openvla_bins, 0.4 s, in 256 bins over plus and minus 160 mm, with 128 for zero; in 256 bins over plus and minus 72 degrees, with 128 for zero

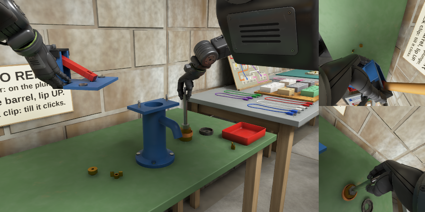R 103 -35 974, 2 96 27, -54 -21 81, 13, tips 10 26 104, 20 53 106, 5 50 103, -8 34 48, -18 35 43. L -279 -110 660, 15 -20 97, -9 -98 -19, 81, tips 13 10 103, 19 -95 102, 4 -94 105, -9 -96 100, -24 -82 89. Base. Camera 414, -2 -96 -27

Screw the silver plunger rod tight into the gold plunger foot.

129 129 127 126 61 109 63 128 125 128 128 129 128 128 131 128 128 128 129 128 128 129 128 128 128 128 128 128 244 128 128 128 128 128 128 128 128 128 128 128 128 128 128 128 128 128 128
